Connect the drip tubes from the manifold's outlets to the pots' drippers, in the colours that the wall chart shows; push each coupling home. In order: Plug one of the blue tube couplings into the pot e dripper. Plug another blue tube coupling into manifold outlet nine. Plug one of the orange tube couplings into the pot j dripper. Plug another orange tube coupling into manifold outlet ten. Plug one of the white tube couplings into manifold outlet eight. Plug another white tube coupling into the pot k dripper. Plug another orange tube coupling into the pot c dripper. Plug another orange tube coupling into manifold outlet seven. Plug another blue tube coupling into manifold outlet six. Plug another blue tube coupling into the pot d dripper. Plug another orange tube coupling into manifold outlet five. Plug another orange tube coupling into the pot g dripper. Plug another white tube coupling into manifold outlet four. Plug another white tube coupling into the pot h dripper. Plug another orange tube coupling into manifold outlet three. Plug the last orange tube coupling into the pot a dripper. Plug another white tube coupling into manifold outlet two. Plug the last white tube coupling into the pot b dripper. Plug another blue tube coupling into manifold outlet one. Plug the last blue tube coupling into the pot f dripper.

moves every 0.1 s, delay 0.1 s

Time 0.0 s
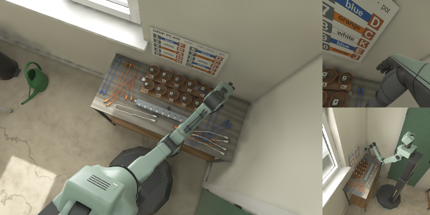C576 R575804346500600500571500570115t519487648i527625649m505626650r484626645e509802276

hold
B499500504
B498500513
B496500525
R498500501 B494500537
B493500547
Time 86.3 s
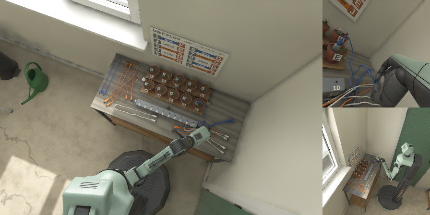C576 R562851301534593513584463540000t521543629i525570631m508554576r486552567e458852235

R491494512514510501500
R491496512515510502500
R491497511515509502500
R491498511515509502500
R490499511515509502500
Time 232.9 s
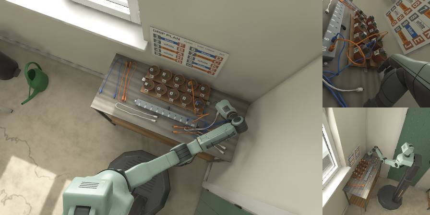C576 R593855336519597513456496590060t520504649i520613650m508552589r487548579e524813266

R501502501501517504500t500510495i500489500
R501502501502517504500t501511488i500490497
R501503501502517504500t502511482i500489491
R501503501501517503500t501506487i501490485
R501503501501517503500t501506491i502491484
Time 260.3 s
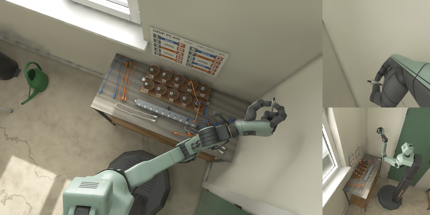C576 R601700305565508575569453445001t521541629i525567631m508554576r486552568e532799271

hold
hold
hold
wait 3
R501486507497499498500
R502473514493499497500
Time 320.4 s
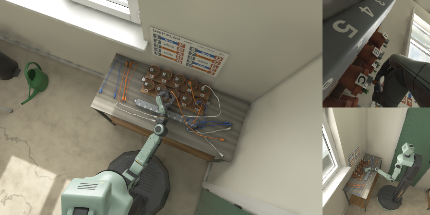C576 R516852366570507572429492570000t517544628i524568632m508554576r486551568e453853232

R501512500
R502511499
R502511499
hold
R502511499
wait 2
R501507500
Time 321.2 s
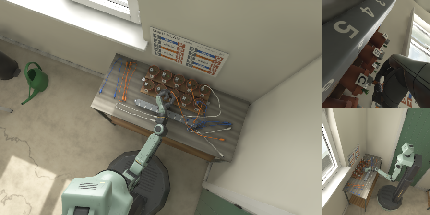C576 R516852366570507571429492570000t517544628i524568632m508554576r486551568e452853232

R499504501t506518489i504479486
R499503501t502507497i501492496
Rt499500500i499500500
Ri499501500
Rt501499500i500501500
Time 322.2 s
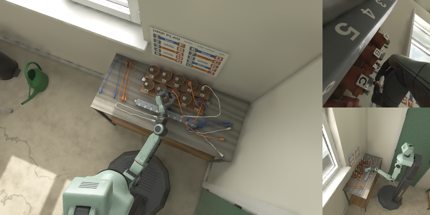C576 R516853366570507571429493570004t518539628i524572632m508553577r486551568e452853232

R499500500t503499500i500501499m500500507r500498507
R497499497t502498500i500502499m500500506r500500505
R494496493t501499500
R491491490r500500502
R488488488
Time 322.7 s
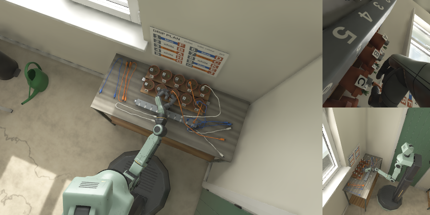C576 R514852365570507571429493570012t522534629i523578630m508552589r486548578e451853230

R489487490r500500501
R492489492
R496494496
hold
R500500500
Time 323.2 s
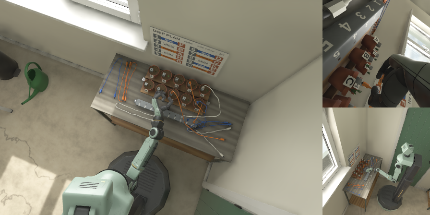C576 R510847360570508571429493570012t522534629i523579630m508552589r486548580e448852225

hold
R501500501t500502500i500498500
R505502505t500502499
R509504509t501507498i501494498m500500498r500500498
R511505511t500502500i500498500m499500501r500500501
R511505511t500503499i501496499m500500499r500500499
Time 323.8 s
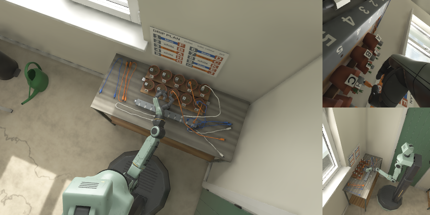C576 R512848363570507571429493570006t523538628i524575630m508552588r486548579e450852227

R510505510t499497501i499501501m500500501r500500501
R510504509t500499500i500499500
R506503506t500499501i500502501
R502501502
hold
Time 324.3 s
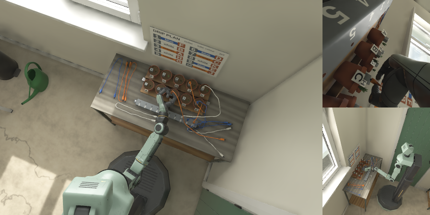C576 R517850367570507571429493570007t523537628i524575630m508552589r486548580e453853233

Rt500502500i500498500
Rt500505500i500495500
hold
Rt500499500i501495500
Ri501495500
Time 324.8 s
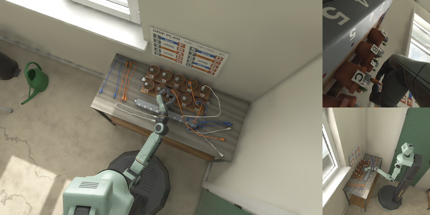C576 R517850367570507571429493570002t522541629i524571631m508552589r486548580e453853233

Rt501502498i501496498
Rt502515493i502489493m500500497r500500497
Rt503524487i504483487m500500496r500500496
Rt503524487i504481487
Rt503524487i504479487m500500496r500500497
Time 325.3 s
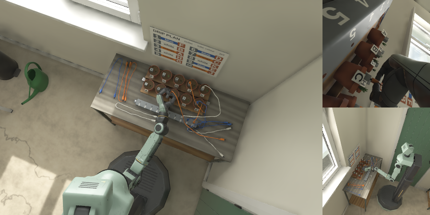C576 R517850367570507571429493570000t522543627i525568629m508552586r486548576e453853233

R500500500m500500496r500500497
R501503500m500500496r500500497
R502506499i504478486m500500496r500501497
R501507498m500500496r500501497
R501508498
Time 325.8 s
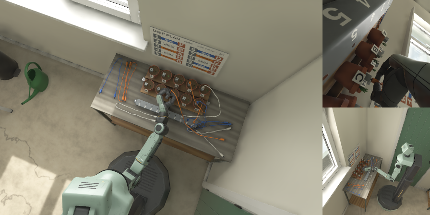C576 R517850367570507571429493570000t521544627i525568630m508552579r486549571e453852233

R503509500t505522487m500501497r500501497
R504509501
R503510500
R501511498m500501499r500501498
R501512498
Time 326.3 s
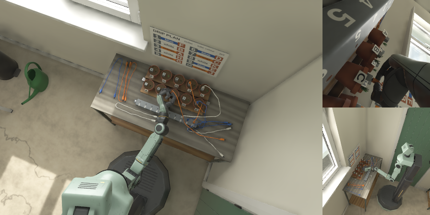C576 R517851367570507571429492570000t520544627i524569630m508553576r486550569e453852233

R502511500
hold
hold
hold
R500505500
R499503501t504516491i504482489
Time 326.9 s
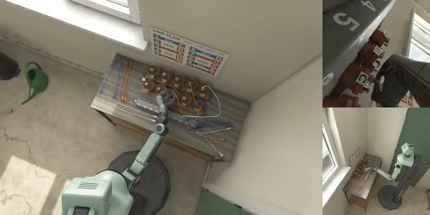C576 R517852367570507571429492570000t520544627i524569630m508554576r486551567e453853233

R499502501499499499500t501506497i501493497
Rt499500500i500500501
R499503501i500501500
Rt500500499
Rt501500499i500501499
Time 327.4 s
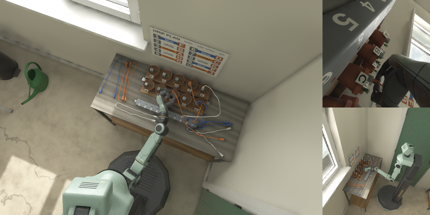C576 R517852367569508572429493570001t519542628i524570631m508554576r486551567e453853233

Rt501498499i500503499
Rt502495500i499506499m500499504r500499504
Rt502495501i499505500m500499507r500497507
Rt503495502m500500507r500497508
R500499499t501497501i499502500m500500507r500499507
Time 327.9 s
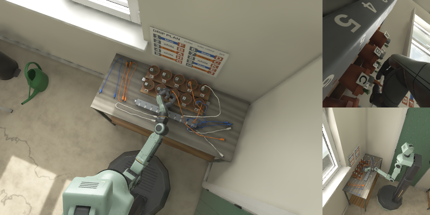C576 R517853367569507572428494570008t521537627i524575630m508553579r486550571e453853233

R497498496i500503500m500500506r500500505
R494496493t500499500m500499505r500500504
R491492490m500500503
R489487488
R489487489
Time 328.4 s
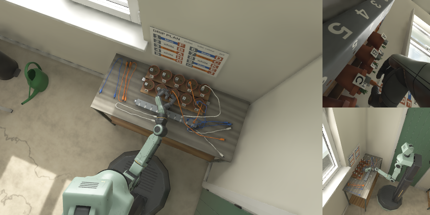C576 R514850364569508572428494570012t522534628i523579630m508553589r487548579e450853229

R492489493m500500501
R496494496
hold
hold
hold
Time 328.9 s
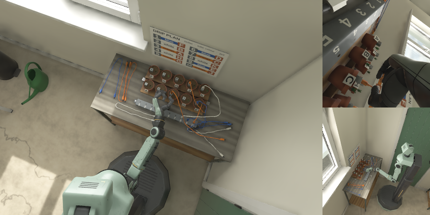C576 R511846361569508572428494570012t522534628i524579630m508553590r487548579e449852226

R500498500
R500491500e500492500
R500484501e500484500
R500483500e500481500
R499488500e500486499
hold
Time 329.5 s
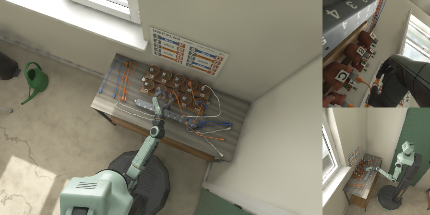C576 R511840361569507572428494570012t522534628i524579630m508553590r487548579e449847227

hold
hold
hold
R501499499
R505495497501502502500
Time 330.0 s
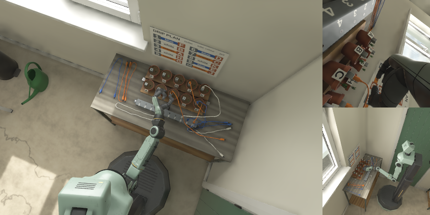C576 R511839361569507572428494570012t522534628i524579630m508553590r487548579e449845226

R510491495502505505500
R515486493503507508500
R518483490504509510500
R521481488505510512500
R524481487506511512500
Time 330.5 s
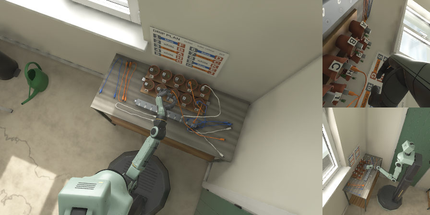C576 R520832356577515562441478578012t522534628i524579630m508553590r487548579e449845227

R525481486506512512500
R524483486507512513500
R524484485507512513500
R524486485507512512500
R524487485507512512500
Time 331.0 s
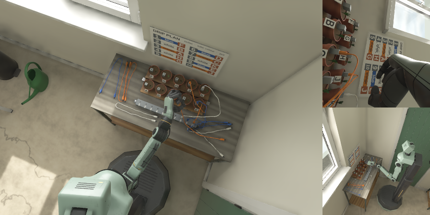C576 R532823348583527549464458584012t522534628i524579630m508553590r487548579e450846228

R524489486507512512500
R523491487508512511500
R523492487508512511500
R523494486508513511500
R523496486508513510500
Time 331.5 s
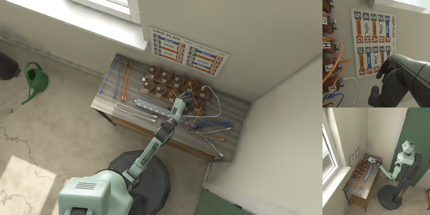C576 R545818340585540535494441581012t522534628i524579630m508553590r487548579e452846231

R522496488508513510500
R522497488508513510500
R521499488508513509500
R521500489509513509500
R520500489509514509500
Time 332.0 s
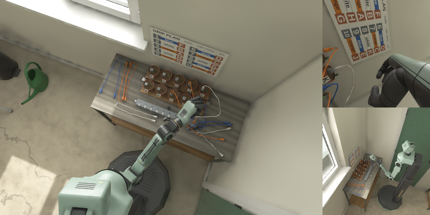C576 R558817332583551523524430568012t522534628i524579630m508553590r487548579e456845236

R519501489509514508500
R518502489509514507500
R518503489509514507500
R517502490509514507500
R516503491509514507500
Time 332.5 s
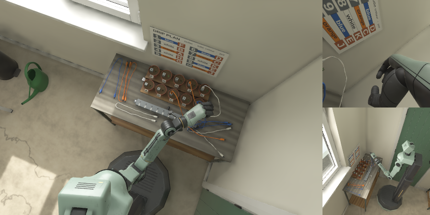C576 R568818325579560512550425544012t522534628i524579630m508553590r487548579e460845241

R515504491510514506500
R514506491510515505500
R513505491509515505500
R512506491509514506500
R511507491510514505500
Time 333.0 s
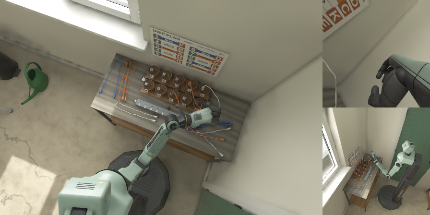C576 R576820320574567504566426513012t522534628i524579630m508553590r487548579e466843248

R511507491510515504500
R510508492510515505500
R509508492510514505500
R508509492509515504500
R508509492509515504500
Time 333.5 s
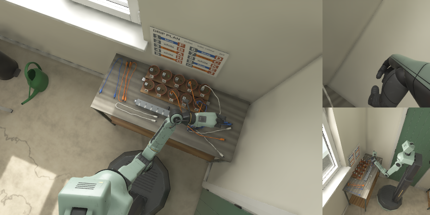C576 R581825314568573499571433480012t522534628i524579630m508553590r487548579e471841255

R507511492509515504500
R506511492510515504500
R506512492510515504500
R505513492509515504500
R505513492509515504500
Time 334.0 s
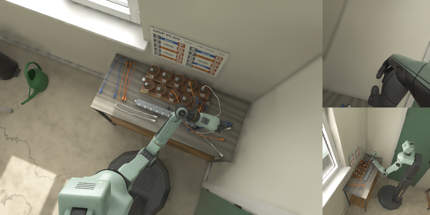C576 R585832310562578495565445448012t522534628i524579630m508553590r487548579e477837262

R505514492509515504500
R505515492509515504500
R504516493509515504500
R504516492509515504500
R504516492509515503500
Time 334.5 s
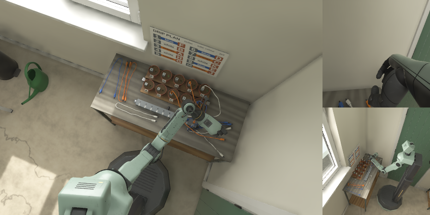C576 R587840305555583493549461422012t522534628i524579630m508553590r487548579e483833268

R504518492509516503500
R504519492508516504500
R504519492508515504500
R504520491508515504500
R504521491509516503500
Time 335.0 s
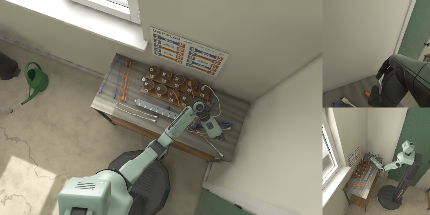C576 R589851301548588492525477406012t522534628i524579630m508553590r487548579e491828272

R503523491509516503500
R503523492508515504500
R503522493508514504500
R501521493507513503500
R500519494506512502500
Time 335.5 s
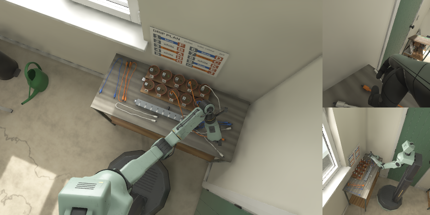C576 R591864296540591493497493400012t522534628i524579630m508553590r487548579e500823274

R500514496505509502500
R501509497504506502500
R500505498
hold
hold
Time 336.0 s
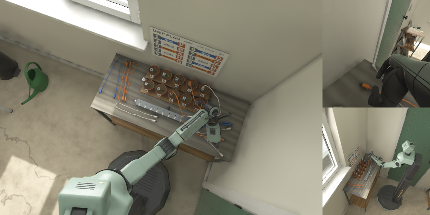C576 R590870294537593494484500401012t522534628i524579630m508553590r487548579e504820274

hold
R505505500
R511510499
R514515498
R515518497
R509518498
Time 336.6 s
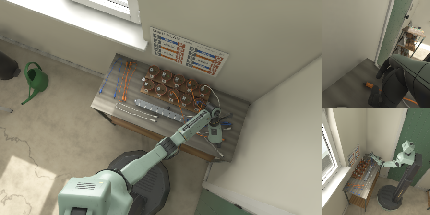C576 R594874294537593494484500401012t522534628i524579630m508553590r487548579e507817275

R503516500
R500512500
R500508500
hold
R500504500t500499501
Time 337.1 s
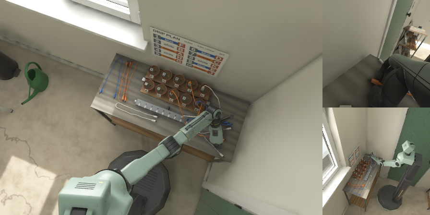C576 R597881293537593494484500401012t522535628i524579630m508553590r487548579e510814276

hold
Rt500502501i500497501
Rt500504501i500496501
Ri500496501
Ri500495501
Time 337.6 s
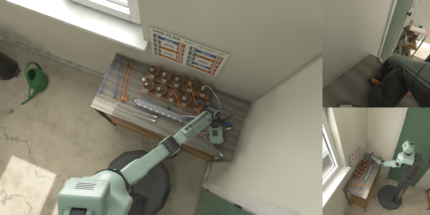C576 R597881294538593494485500401008t523537628i524576630m508553590r487548579e510814276

Ri500495500
Rt499502500i500495500
Ri500495500
Rt499502501i500496501
Rt499503501i500496501
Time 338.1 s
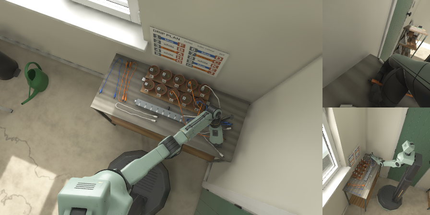C576 R597881294537593494485500401003t523539628i524569630m508553590r487548579e510814276

Rt499500500i500499499
Rt500504498i501496497m500500497r500501497
Rt500507496i501493495m500499496r500500496
R499500499t500508497
R499495499t500508498i501492497m500500496r500500497
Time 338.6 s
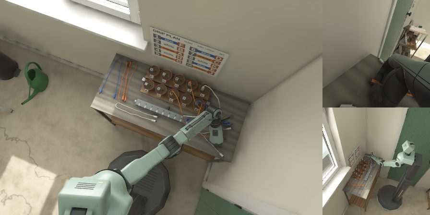C576 R597882294537593494485500401000t523541627i525567629m508552587r487548576e510814276

R500486499t501507498i501493498m500500496r500500497
R500478500t501504499i501496499m500500496r500500497
R499476500t501503499i501497499m500500496r500501497
R500481500t501504499i501496498m500500496r500501497
R500488500500500500500t501505498i501495497m500500496r500501497
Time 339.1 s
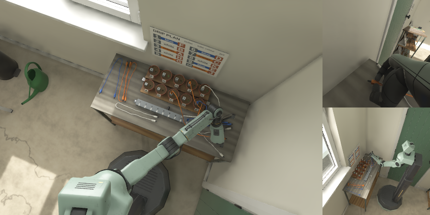C576 R597872293537593494485500401000t522541628i525567631m508552581r486549572e509816275

R500495500i501496498m500500497r500501497
R500499500t501504498i500497498m500501498
Rr500501498
Rm500502499r500502499
Rm500501499
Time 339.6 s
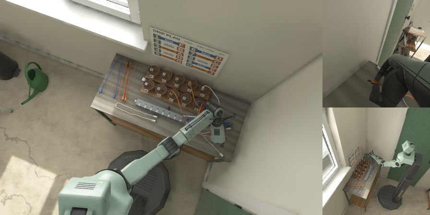C576 R597870293537593494485500401001t523541628i525568630m508553577r486551568e509816275

R500497501499499500500
R501490502497496501500
R502482504494493501500
R502475506492491501500
R502470507490489502500
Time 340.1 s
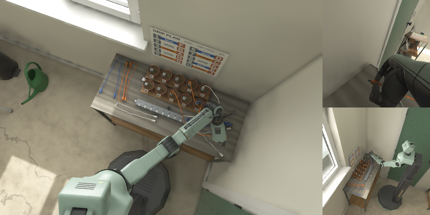C576 R598864294536593491492494400001t523541628i525568630m508554576r486552568e508816276

R503467508489487502500t501505498i501495498
R504466509488486502500t501506497i501494497
R503465509488486502500t501507497
R503465509488487502500t501508497i501493497
R502467510488487502500t501509496i501492496
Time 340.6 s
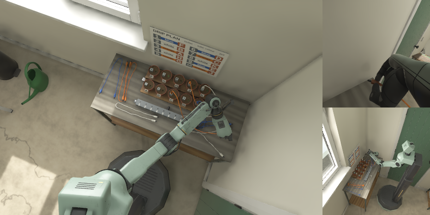C576 R599844299536591480521471406001t523541628i525567630m508554576r486552568e506814281

R501468511488487502500
R500470511488487502500t502510496i502491496
R499471512488486502500
R498473512488486502500
R496476512488487501500
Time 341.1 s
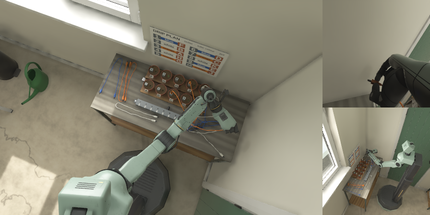C576 R599827305538587469545453424000t523541628i525567631m508554576r486552568e503814284

R495478513487487501500
R494481514487487502500
R492483515488487502500
R491486515488487502500
R490489515488487502500
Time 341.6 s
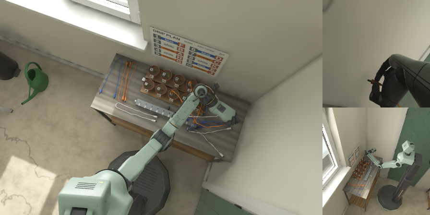C576 R596817312543581460561441448000t523541628i525567631m508554576r486552568e498816285

R488492515488487501500
R486495515487487501500
R485498515487487502500
R484500515488487502500
R482503514488487501500
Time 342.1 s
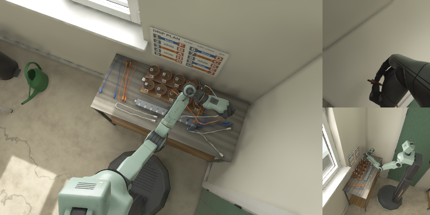C576 R589813320551572453573435480000t523541628i525567631m508554576r486552568e490822284

R480507513488487501500
R479509512488487501500
R478511512487488501500
R476513511487488502500
R474515510488487502500t501508497i501492496
